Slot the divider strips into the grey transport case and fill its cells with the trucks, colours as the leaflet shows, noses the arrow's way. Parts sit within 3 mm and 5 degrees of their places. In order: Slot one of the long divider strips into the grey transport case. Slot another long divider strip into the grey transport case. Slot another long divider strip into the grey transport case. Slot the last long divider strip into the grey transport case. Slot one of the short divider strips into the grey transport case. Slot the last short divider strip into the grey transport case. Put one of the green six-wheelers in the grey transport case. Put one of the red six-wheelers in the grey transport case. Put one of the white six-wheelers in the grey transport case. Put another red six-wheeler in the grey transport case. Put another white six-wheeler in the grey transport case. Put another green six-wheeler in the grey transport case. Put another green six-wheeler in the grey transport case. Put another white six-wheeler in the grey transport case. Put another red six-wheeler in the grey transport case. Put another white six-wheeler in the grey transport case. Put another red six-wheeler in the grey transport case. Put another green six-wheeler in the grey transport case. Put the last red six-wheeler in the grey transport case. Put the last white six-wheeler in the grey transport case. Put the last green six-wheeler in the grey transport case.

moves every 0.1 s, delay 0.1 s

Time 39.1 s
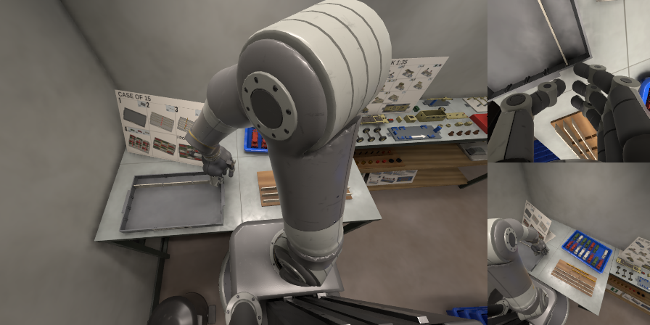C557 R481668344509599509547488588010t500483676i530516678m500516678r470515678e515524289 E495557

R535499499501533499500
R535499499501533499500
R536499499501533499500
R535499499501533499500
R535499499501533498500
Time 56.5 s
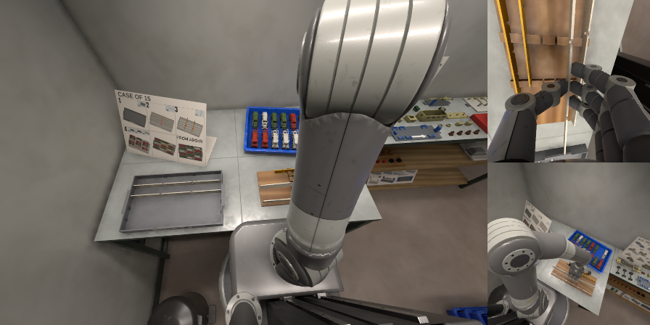C557 R561660338503598480514480403000t500488676i530510678m500510678r470510678e529522289 E495557

R466453515500478500500
R465453515500473500500
R464453515500470500500
R464453515500469500500
R463454514500469501500
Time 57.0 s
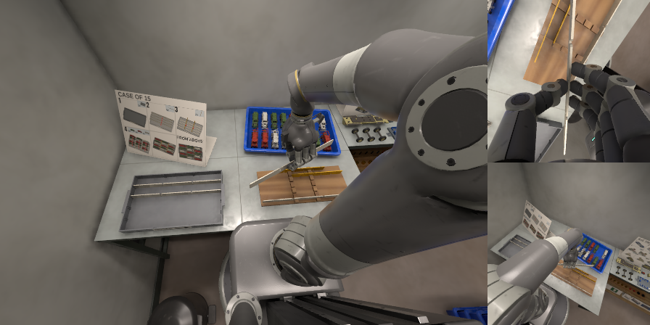C557 R542633346512598486559481422000t500488676i530510678m500510678r470510678e545519270 E495557

R461456513499469501500
R459458512499469501500
R454462511500469501500
R450467507500469501500
R445476503500469501500
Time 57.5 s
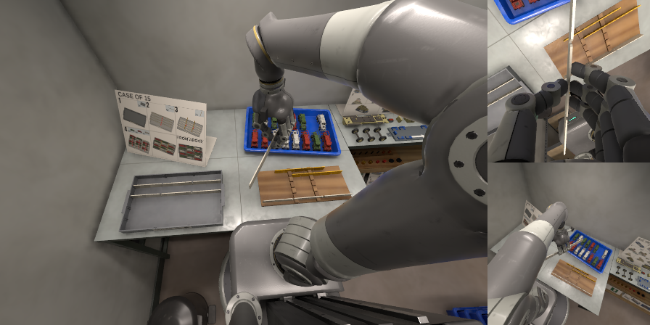C557 R518611352517598495593482468000t500488676i530510678m500510678r470510678e546519268 E495557

R441486499500470502500
R442498494499470502500
R444509490499469501500
R446520486500469502500
R449527483500470502500
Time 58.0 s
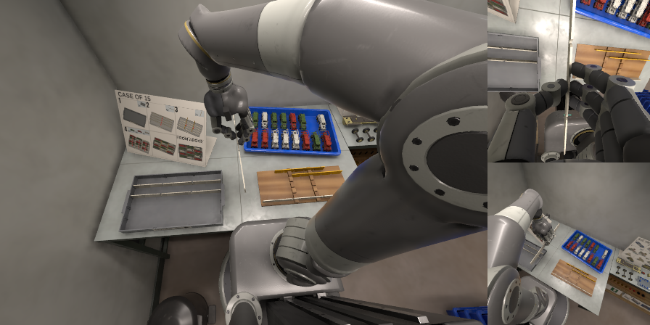C557 R487612349516599504595484525000t500488676i530510678m500510678r470510678e537519272 E495557

R454533481500470502500
R457537480499469502500
R459539479499469502500
R460540479499470502500
R461540479499470502500
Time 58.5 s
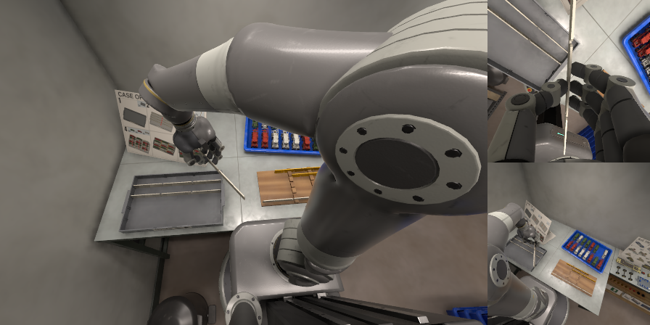C557 R463632338510599510566486574000t500488676i530510678m500510678r470510678e524520275 E495557

R461541480499469502500e469505502
R461541480499469502500
R461540479499470502500
R461540480499471502500
R462540480499473501500
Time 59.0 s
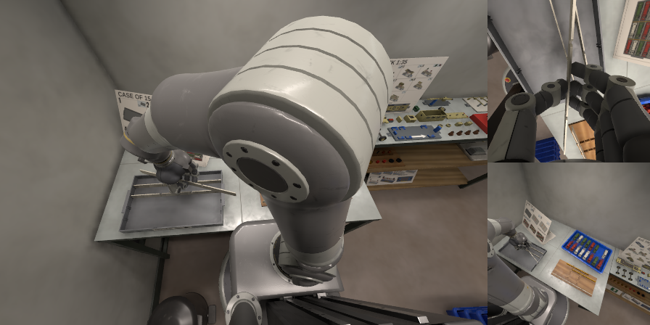C557 R441655327502599511514488598000t500488676i530510678m500510678r470510678e504525277 E495557

R466539482499480501500
R471536485500488502500
R481528490500494502500
R489520494
R496510498
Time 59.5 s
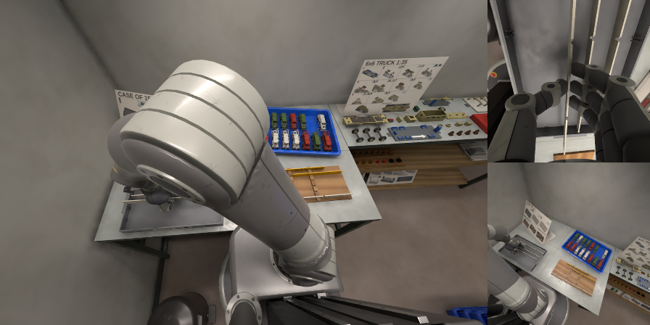C557 R427672320500599511493489599000t500488676i530510678m500510678r470510678e488532279 E495557

R500503500
hold
hold
R500502500r500496499
R500503499499500500500
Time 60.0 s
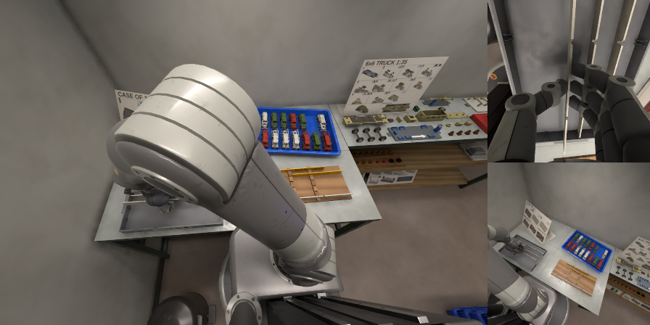C557 R427673319499599511493489599000t500488676i530510678m500510678r470510678e488532279 E495557

R500503499
R500503500499499500500
R500503500
R500504500
R500506500
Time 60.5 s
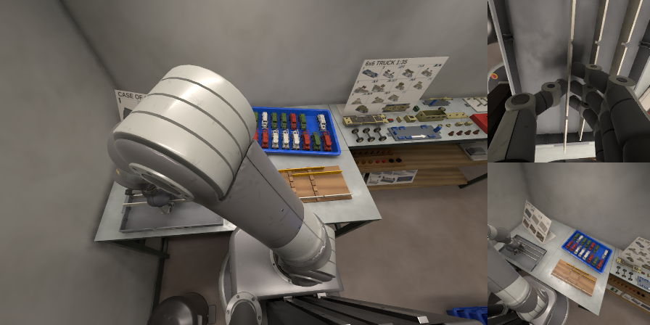C557 R427675319499600510492490599000t500488676i530510678m500510678r470510678e487533280 E495557

R501509500
R501512500
R500513500
R500512500
R500511500
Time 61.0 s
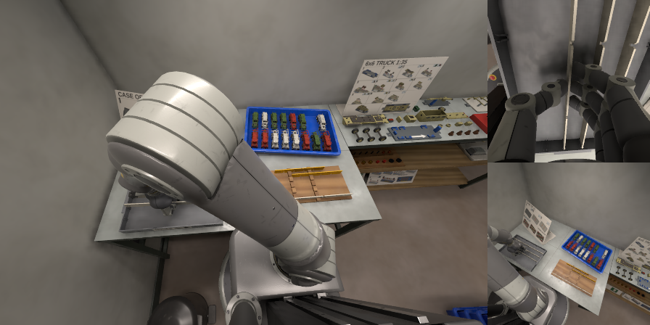C557 R427680319499600510492490599000t500488676i530510678m500510678r470510678e483536282 E495557

R500508501
R500501500
hold
hold
Rt500506498i500496499m500497499r500497499
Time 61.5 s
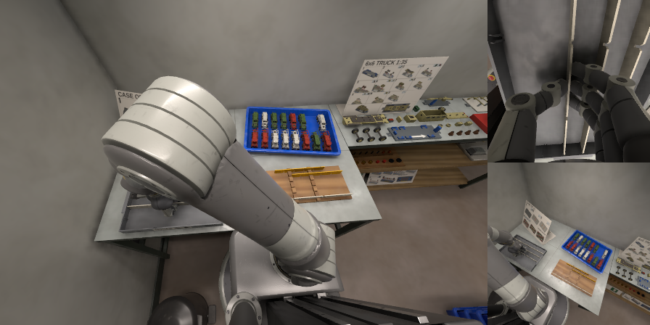C557 R427682319499600510492490599000t500488676i530510678m500510678r470510678e482537282 E495557

Rt500502500i500499500m500499500r500499500
Rt500499500i500501500m500501500r500501500
Rt500498500i500502500m500502500r500502500
Rt500497500i500504500m500503500r500504500
Rt500496500i500504500m500504500r500504500
hold
R500500500r500503500
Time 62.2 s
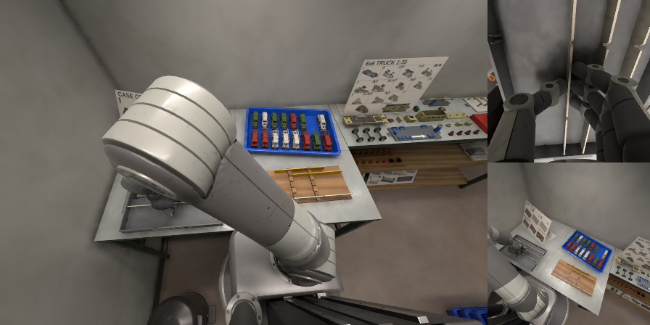C557 R427682319499600510492490599006t500484676i530514679m500514678r470514678e482537282 E495557

hold
hold
R500498500
R500490500
R502481500
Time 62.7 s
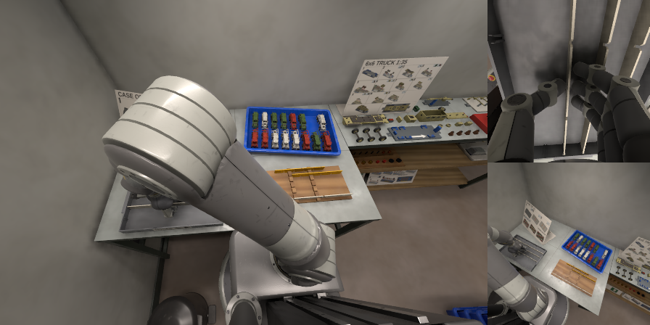C557 R427682319499600510492490599009t500483676i530515679m500515678r470516678e483536282 E495557

R513474502
R526474505500503500500
R540482508500512500500
R549491509500521499500
R549496509501528499500
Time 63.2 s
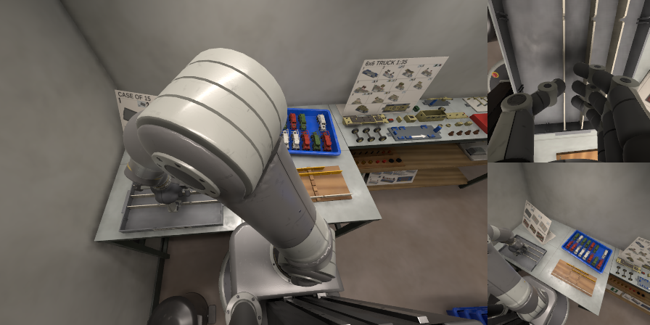C557 R441670322500600510505490599009t500483676i530515679m500515678r470516678e498527279 E495557

R546498508501532499500
R544499507501533499500
R543499508501533498500
R543499507501532498500
R543499507501532498500
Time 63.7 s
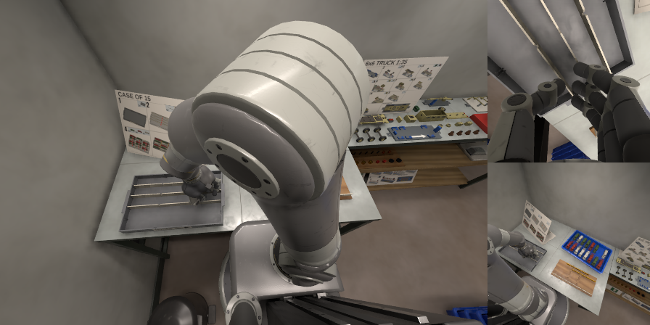C557 R466669326507599509561488579009t500483676i530515679m500515678r470516678e508523277 E495557

R543499507501533498500
R544499506501533498500
R544499505501532498500
R543499505501532498500
R543499505500532498500
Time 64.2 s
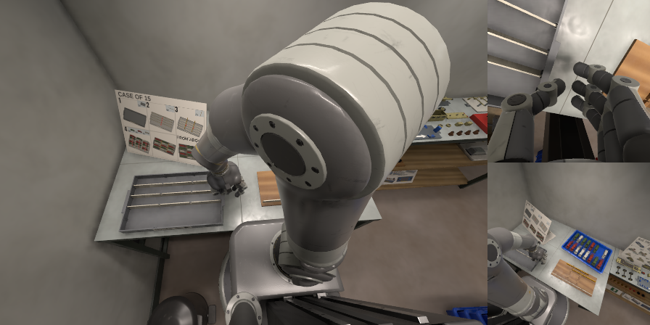C557 R491668329513599504595486528009t500483676i530515679m500515678r470516678e517521278 E495557

R544499504500532498500
R544499504500532498500
R544500503500532498500e507499502
R544500502500532498500e506499502
R544499501500532498500
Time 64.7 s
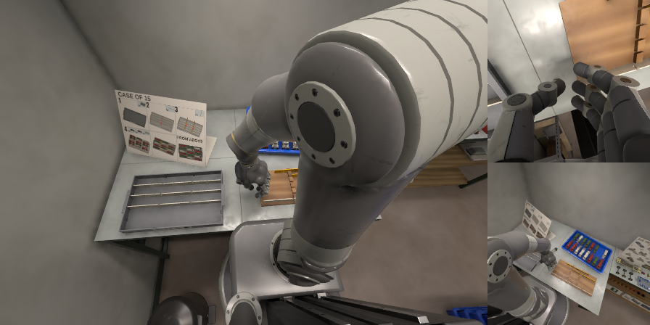C557 R515668331515599494593484466009t500483676i530515679m500515678r470516678e524520279 E495557

R544500500499532498500
R544500499499532498500
R544500498499532498500
R545500496499532498500
R545500496499532498500
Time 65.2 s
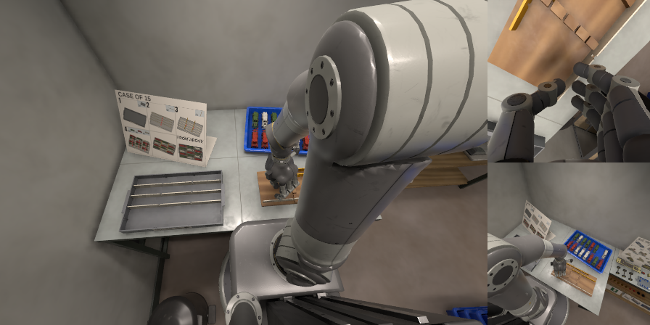C557 R540668330510598484555481418009t500483676i530515679m500515678r470516678e526521283 E495557

R544501496499531499500
R545503496499526499500
R544505497499519499500
R533508497499511499500
R521510498500504499500
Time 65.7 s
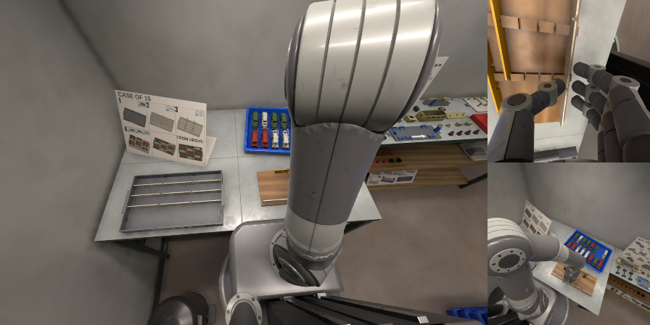C557 R564670327501598479510479403009t500483676i530515679m500515678r470516678e522525297 E495557

R509507499
R503502500
hold
hold
R499505499
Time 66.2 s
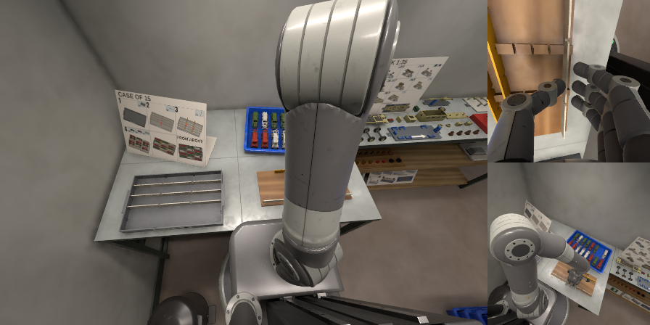C557 R568672327502598479509479403009t500483676i530515679m500515678r470516678e522526301 E495557

R499511499
R500515499
R500517500
R500515500500500500500
R500511500
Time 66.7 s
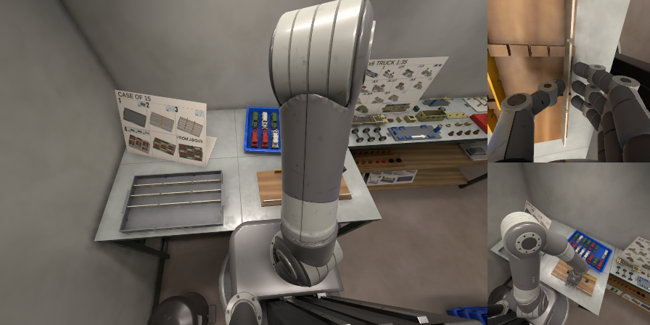C557 R567679327502598479509479403009t500483676i530515679m500515678r470516678e521530310 E495557

R500505500
hold
R500500500
hold
Rt500505500i500494500m500495500r500495500
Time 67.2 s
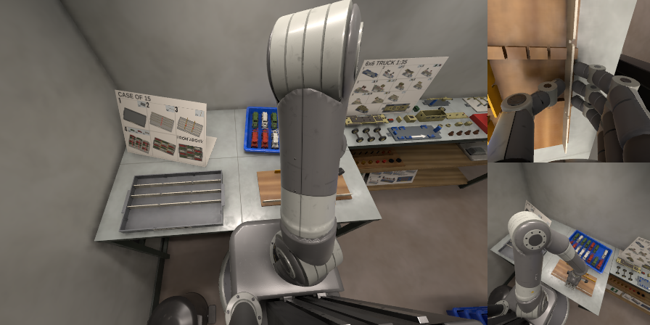C557 R568681327502598479508479403009t500483676i530515679m500515678r470516678e521531311 E495557

Rt500506500i500493500m500494500r500494500
Ri500493499
Rt500506499i500495499m500494499r500494499
Rt500503499i500498499m500498499r500499499
Rt500506497i500496498m500498498r500498498
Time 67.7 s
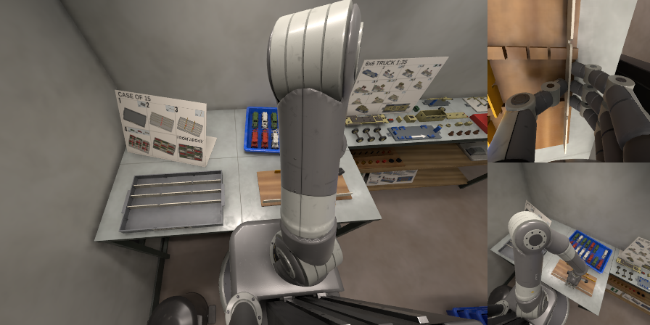C557 R568681327502598479508479403000t500487677i530510679m500510679r470510679e521531311 E495557

R500498500t500508496i500495498m500497498r500497498
R500490501
R500480502t500508497m500495499r500496499
R497471504
R494466506t500508497i500495498
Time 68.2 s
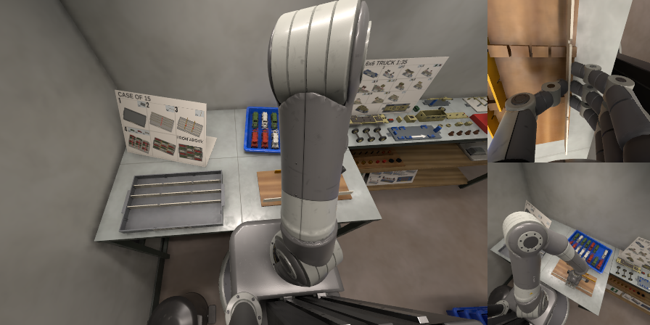C557 R567675327502598479508479403000t500488676i530509678m500510678r470511678e521527302 E495557

R488465508499498500500e517483454
R482466511499495500500e528485452
R479465514500492500500e534489455
R475465516500487500500e540493460
R472465516500482500500e541497469
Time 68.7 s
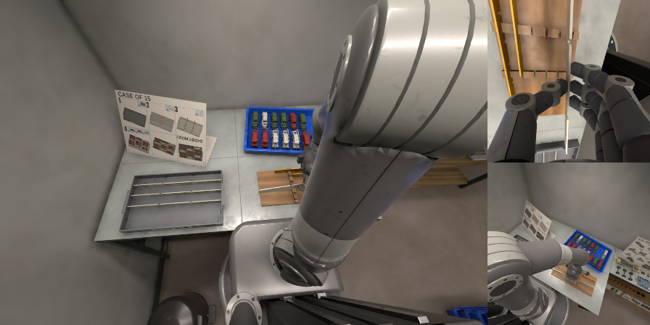C557 R559656334504598480518480404000t500488676i530509678m500510678r470510678e538519277 E495557

R470462518500478500500e534500476
R465458520500473500500
R463455522500470501500
R463454522500469501500
R461454521500469501500
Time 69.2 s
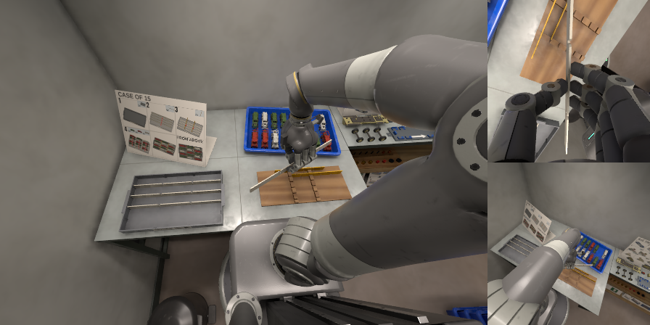C557 R541633345512598485561481423000t500488676i530509678m500509678r470510678e551520268 E495557

R459456520500470501500e500500504
R456460517500469501500
R452464514500469502500
R446471509500469502500
R441480504500469501500
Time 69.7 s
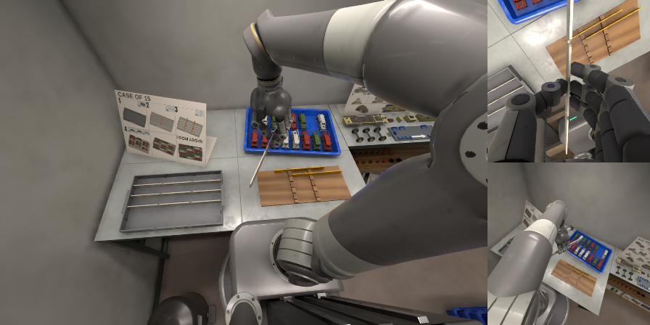C557 R517611354516599495594483469000t500488676i530509678m500509678r470510678e547520271 E495557

R440493496500470501500
R441505488500470502500
R445516481500470502500
R449525477500470502500
R454532475499470502500
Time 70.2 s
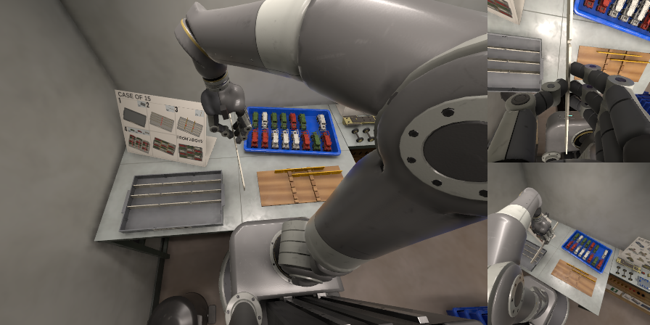C557 R485612349515599504595484526000t500488676i530509678m500509678r470510678e536519273 E495557

R459537472499469502500
R461539471499469502500
R462539470499470502500
R462540471499470502500
R463540471499470503500
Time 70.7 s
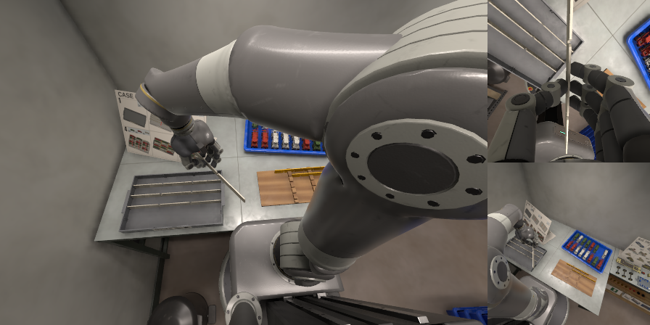C557 R462632333510599509565487575000t500488676i530509678m500509678r470510678e524520273 E495557

R464540470499470502500e469505494
R463540470499470502500
R462540471499470502500
R463540472498472501500
R466539473498477501500
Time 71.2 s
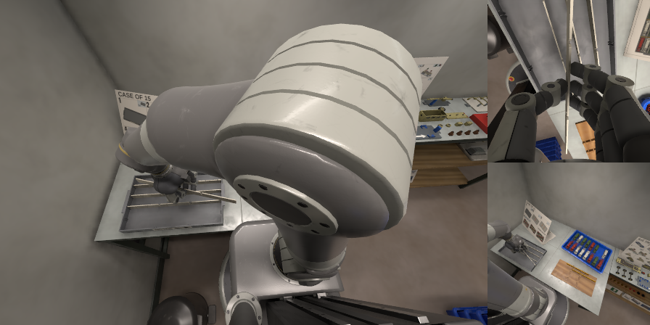C557 R441655318503599511513489598000t500488676i530509678m500509678r470510678e503525271 E495557

R469538476499484502500
R477532482500491502500
R487524490
R494514495
R499506499
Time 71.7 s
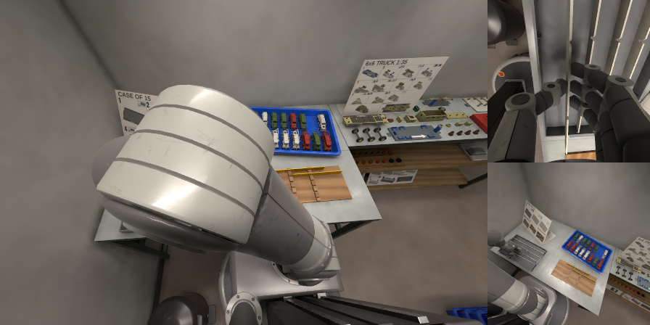C557 R428672308500599510492490599000t500488676i530509678m500509678r470510678e489531270 E495557

hold
Rt500509496i500497499m500495498
hold
R500500500
R500502499501501500500
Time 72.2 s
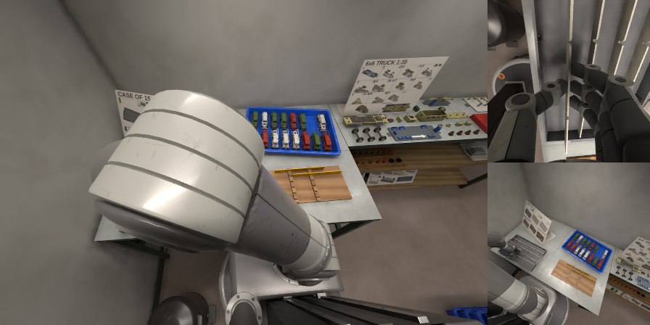C557 R428672307499599510493490599000t500488676i530509679m500509678r470510678e489531270 E495557

R500503499503502500500
R500503499503502500500
R501503499
R501504500501500500500
R500505500
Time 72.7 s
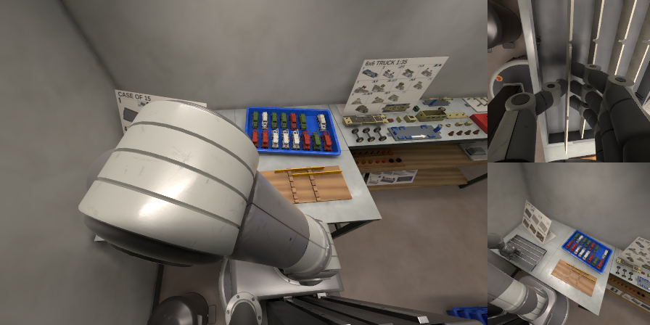C557 R428674307499599513495487599000t500488676i530509679m500509678r470510678e487532268 E495557

R500507500
R500510500
R500513500
R500513500
R500511500
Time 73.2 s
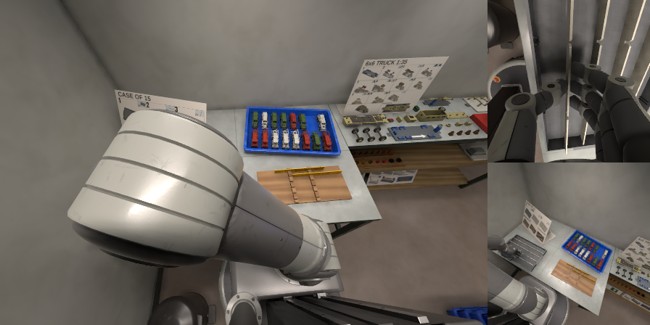C557 R428680307500599514495486599000t500488676i530509679m500509678r470510678e483535268 E495557

R501506500
R501502500
R500500500
hold
Rr500497499
Rt500504498i500498499m500498499r500498499
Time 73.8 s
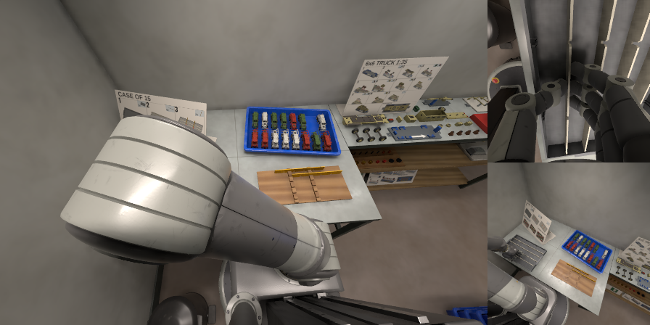C557 R428682307499599514495486599000t500488676i530509679m500509678r470510678e482536268 E495557

Rt500499500i500501500m500501500r500501500
Rt500498500i500502500m500502500r500502500
Rt500497500i500503500m500503500r500503500
Rt500496500i500504500m500504500r500504500
Rt500496500i500505500m500505500
Rt500498500m500503500
